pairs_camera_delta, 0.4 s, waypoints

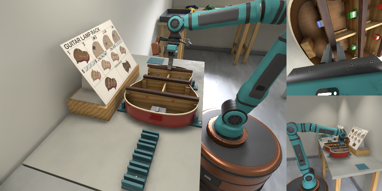R 151 -160 942, -10 95 31, -28 27 -92, 15. Camera 549, -2 -80 -60

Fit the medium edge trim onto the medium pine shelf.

position x=-1 y=+5 z=-3 rotation rx=+5.4 ry=+1.4 rz=-2.1 grip=-7
